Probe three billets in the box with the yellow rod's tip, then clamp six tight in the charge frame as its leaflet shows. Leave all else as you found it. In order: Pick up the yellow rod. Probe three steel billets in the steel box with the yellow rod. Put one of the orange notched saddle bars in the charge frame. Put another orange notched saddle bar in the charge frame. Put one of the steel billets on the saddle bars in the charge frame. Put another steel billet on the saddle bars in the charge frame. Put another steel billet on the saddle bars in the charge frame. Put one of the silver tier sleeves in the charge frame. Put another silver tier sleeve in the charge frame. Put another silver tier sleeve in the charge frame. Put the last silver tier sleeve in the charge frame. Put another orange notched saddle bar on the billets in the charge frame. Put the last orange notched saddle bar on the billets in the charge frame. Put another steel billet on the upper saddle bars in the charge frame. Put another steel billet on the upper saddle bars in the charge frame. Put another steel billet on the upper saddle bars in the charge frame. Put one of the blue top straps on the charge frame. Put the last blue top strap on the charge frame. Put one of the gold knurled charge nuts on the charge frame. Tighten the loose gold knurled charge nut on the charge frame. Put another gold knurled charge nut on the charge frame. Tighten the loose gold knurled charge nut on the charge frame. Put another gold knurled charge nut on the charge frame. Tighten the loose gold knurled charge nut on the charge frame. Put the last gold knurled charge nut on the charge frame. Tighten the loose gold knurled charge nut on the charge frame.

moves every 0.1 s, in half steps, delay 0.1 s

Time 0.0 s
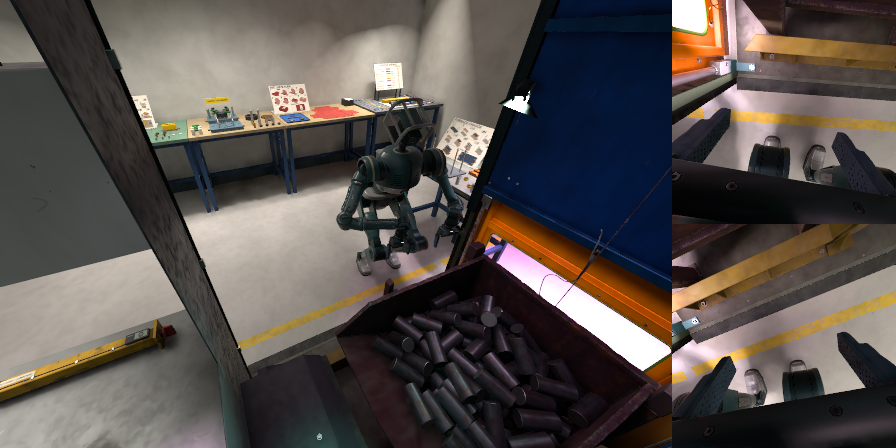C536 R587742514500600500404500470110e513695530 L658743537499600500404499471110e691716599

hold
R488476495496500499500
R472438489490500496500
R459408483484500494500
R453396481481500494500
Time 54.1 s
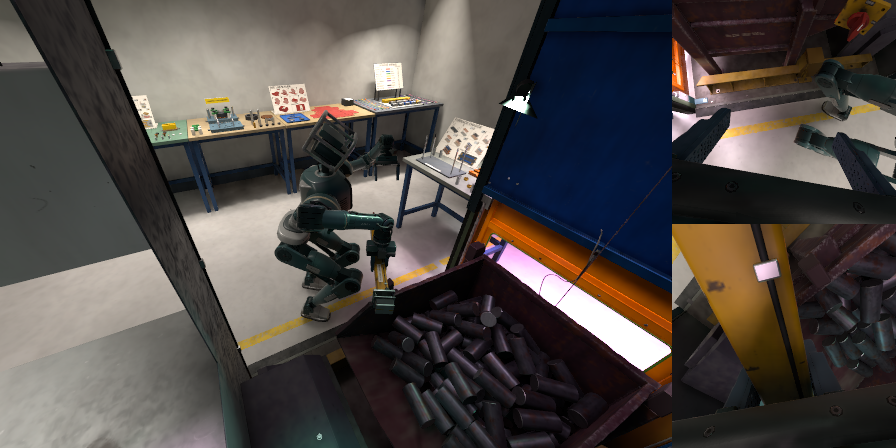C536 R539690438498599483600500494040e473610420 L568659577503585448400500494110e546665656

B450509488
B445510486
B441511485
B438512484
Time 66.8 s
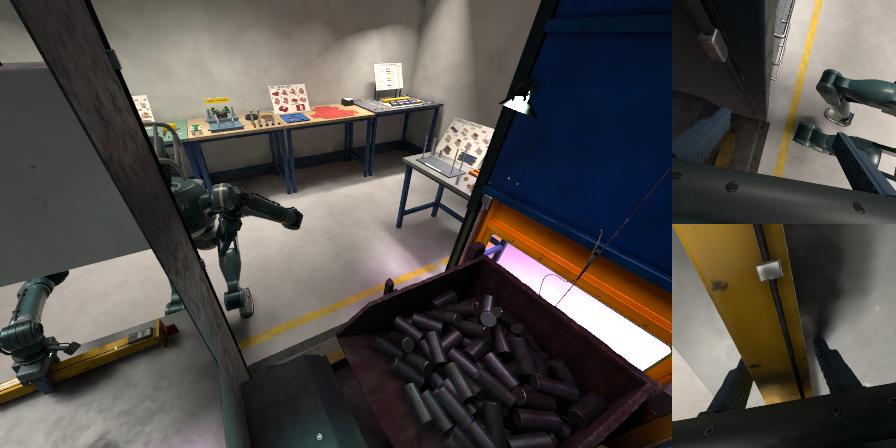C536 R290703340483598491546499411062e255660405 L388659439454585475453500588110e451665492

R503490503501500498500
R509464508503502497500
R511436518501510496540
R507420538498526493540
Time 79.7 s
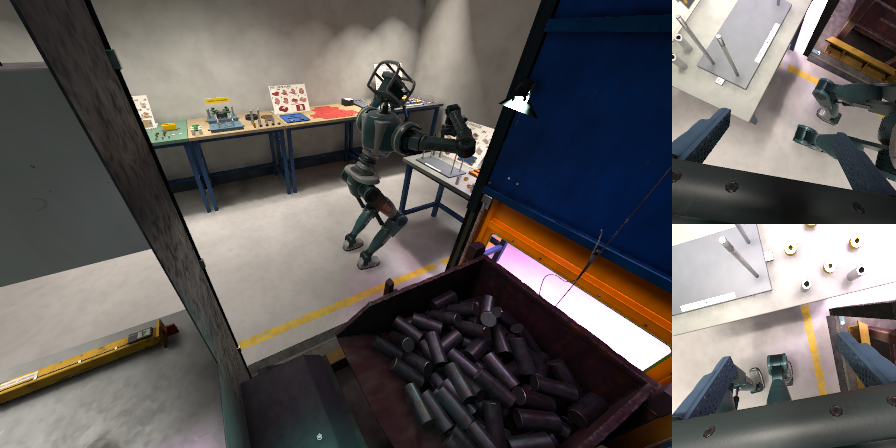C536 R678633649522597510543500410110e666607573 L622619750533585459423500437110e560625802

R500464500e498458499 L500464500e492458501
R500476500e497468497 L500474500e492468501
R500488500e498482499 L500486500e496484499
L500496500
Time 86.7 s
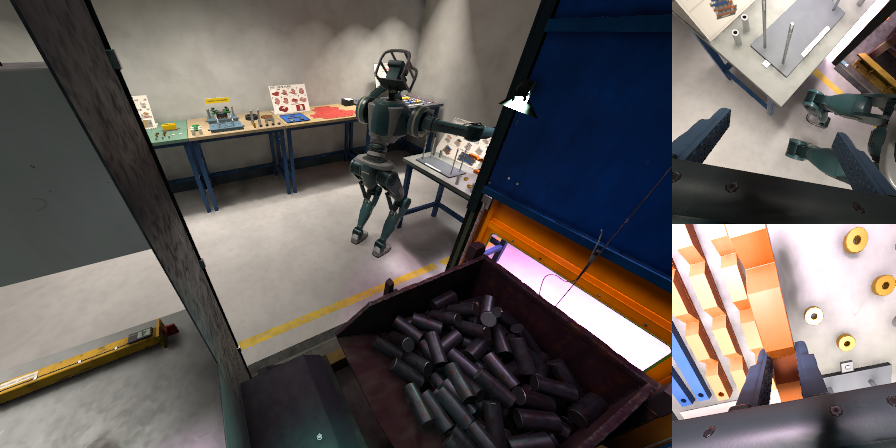C536 R755664660500600499410499457025e693606618 L627616772541586470441500419110e563618825

R447396576503500500500 L555510437500508500500
R435422590 L555510437498508499500
R426444600 L556510435498508499500
R421468609 L555510434500508500500
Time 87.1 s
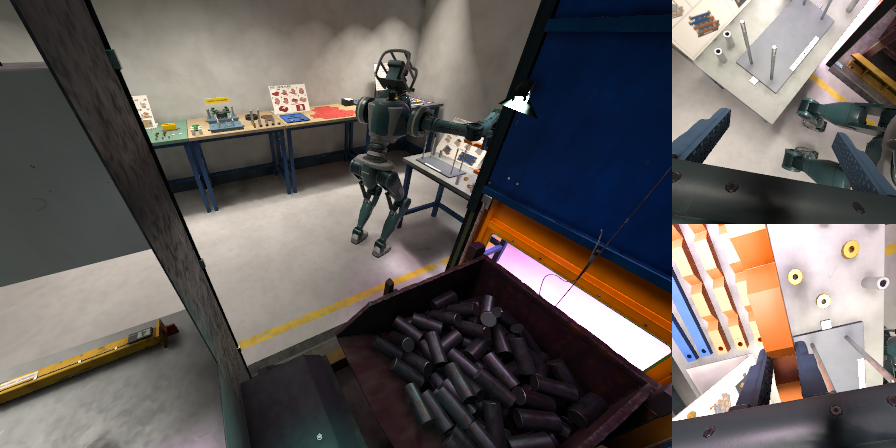C536 R743647676500600499410499457025e695606621 L640618758539586468437500423110e581617821

R418484609 L555510437500508500500
R418494609 L555510437500506500500
R420496608 L554508438501506498500
R420496608 L547508446501506498500
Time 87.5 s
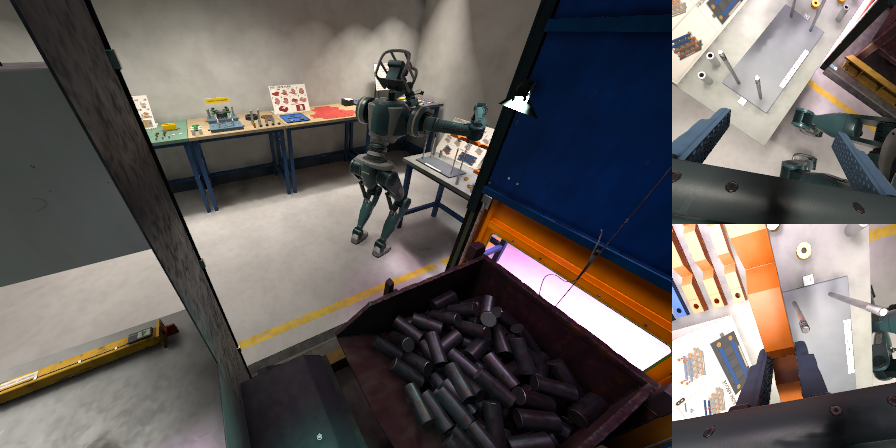C536 R726646698500600499410500457025e702609631 L652621744537587466433500426110e596614813

R422496602e538492572 L538506459498506499500
R434494588 L520502477
R451490566
R471490536 L498500499
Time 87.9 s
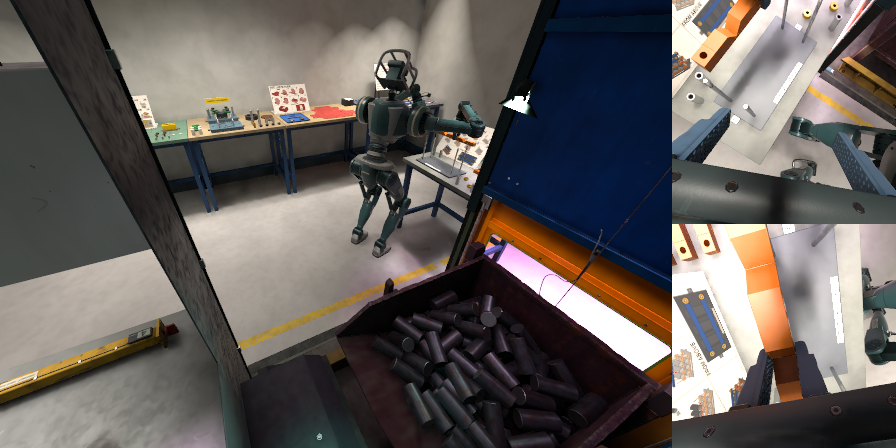C536 R713647716500600499410500457025e708608643 L658622737535587465430499428110e602614809

hold
R499490502503500500500
hold
hold
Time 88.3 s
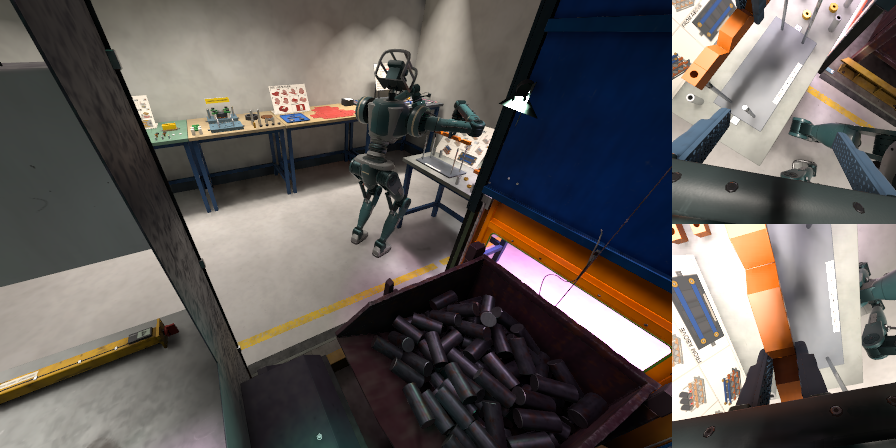C536 R709647720500600500410500457025e709609646 L659622737536586465430500428110e602614809

hold
hold
hold
L497498500
R498490499
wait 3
R500498500499500502500
R498504499
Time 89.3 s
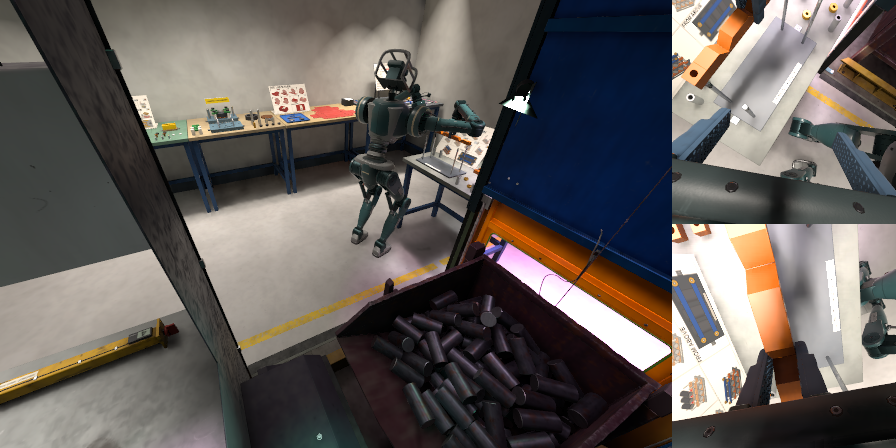C536 R709646720500600500410500457025e709609646 L658622737536586465430500428110e602614809

R498506499
R498504499
R498506499
R497508500
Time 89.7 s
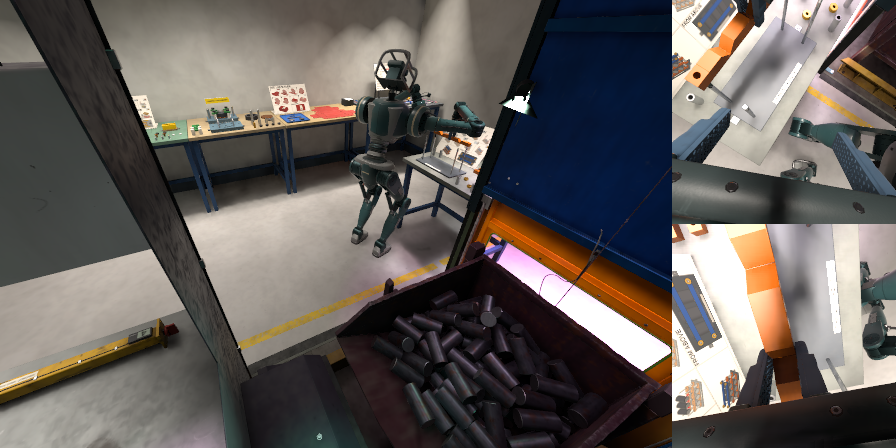C536 R709649720499600499410499457025e709610646 L658622737536586465430500428110e602614809

R497502500
hold
hold
R500524500
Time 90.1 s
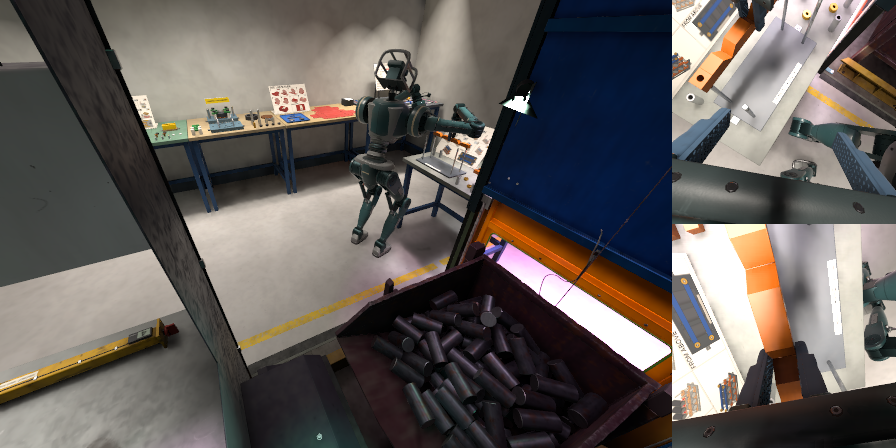C536 R709651720499600499410499456025e709610646 L658622737536586465430500428110e602614809

R500558500498500499500
R500576497
R498574499
R497572497
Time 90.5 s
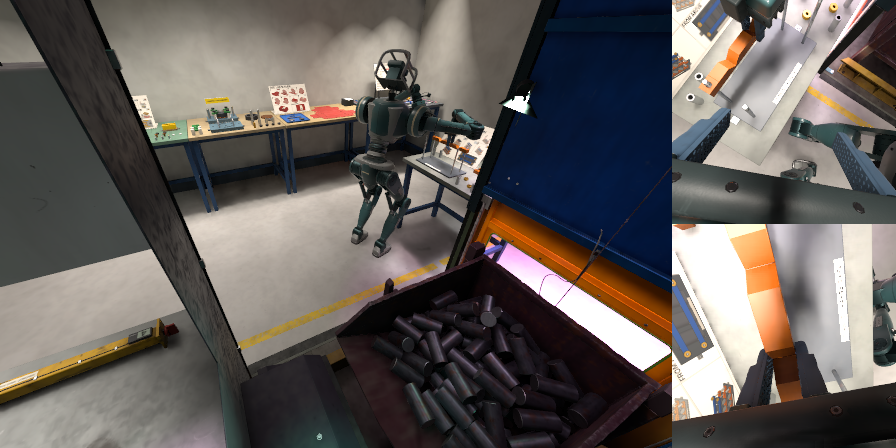C536 R709665720500600499410499457025e708615645 L658622737536586465430500428110e602614809

R497572497
R498572499e499516502
R498572499e499518504
R498568499e499518507
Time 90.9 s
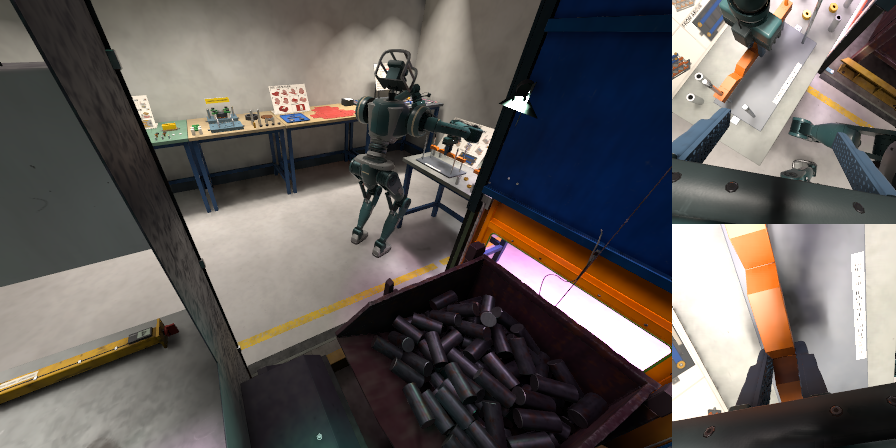C536 R709682720500600499410499456025e708619645 L658622737536586465430500428110e602614809

R497564497
R497548497500500500500 L498500499
R497536497500500500513
R497518497
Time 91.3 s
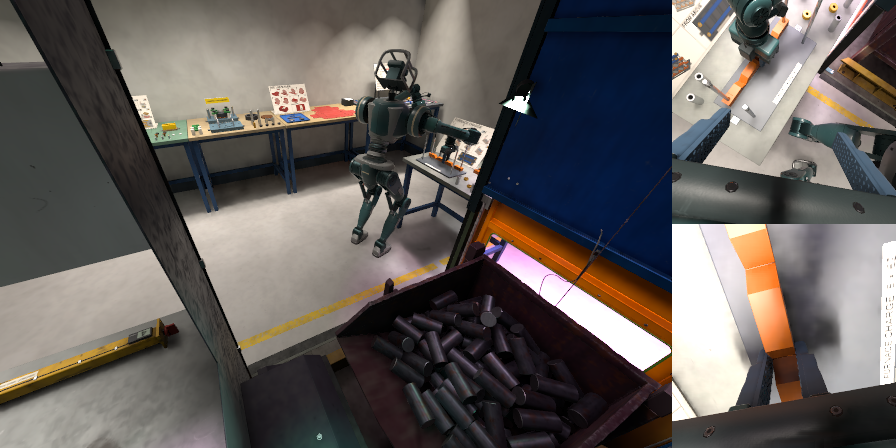C536 R709695720500600499410499456025e707622647 L658622737536586465430500428110e602614809

hold
hold
hold
hold
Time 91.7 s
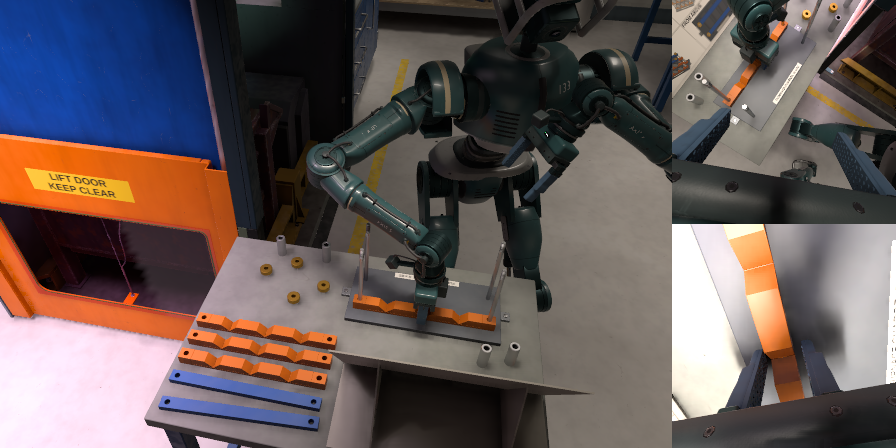C543 R550750444500600501520500598038e493676490 L595675474450586493486500599110e686667475

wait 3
R498502500
hold
hold
R496460500500496500497
R488416497500490500500
R476386495500476500500
R462382494502462500500
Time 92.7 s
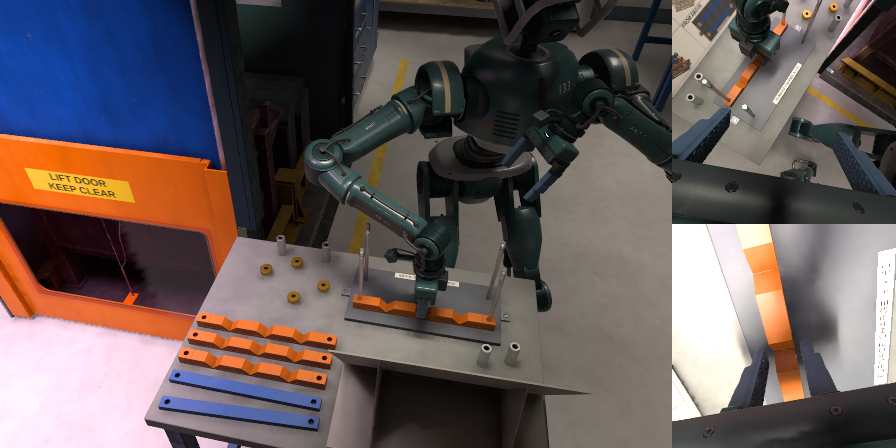C543 R548739444500600500515500599035e491671492 L595675474450586493486500599110e686667475

R454380493502454500500
R450378493500450500500
R446384493500446500500
R440394492502442500500
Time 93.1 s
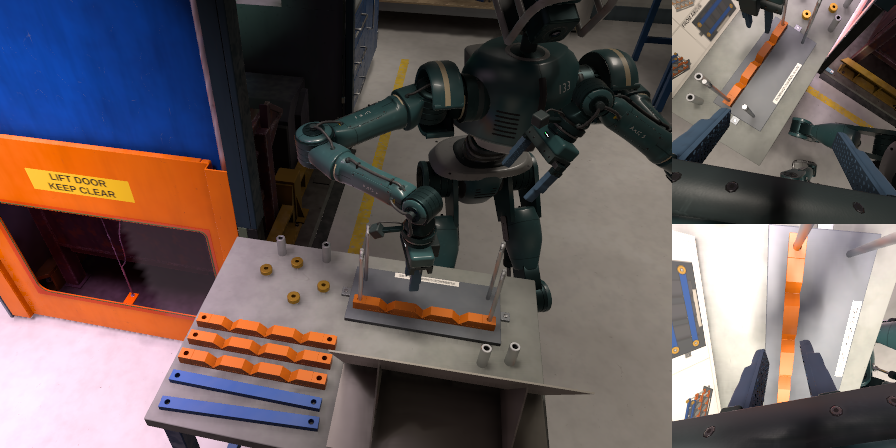C543 R539713442500600500480500598035e486664498 L595675474450586493486500599110e686667475

R434414492502436500500
R432438492500434500500e489480521
R430464492500432500500e487486523
R430484492502432502500e491494521
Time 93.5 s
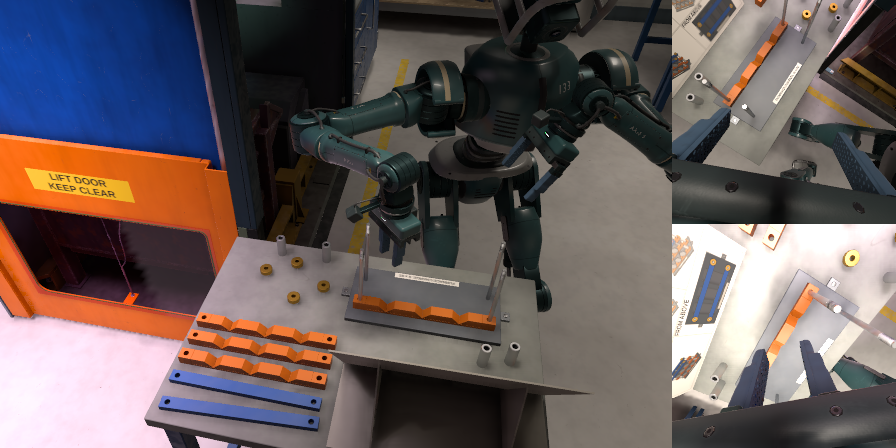C543 R525696441500600500438500579035e484660503 L595675474450586493486500599110e686667475

R430494492502432502500e491498519
R432498492500432500500
R430500494500432500500
R430500492500430500500
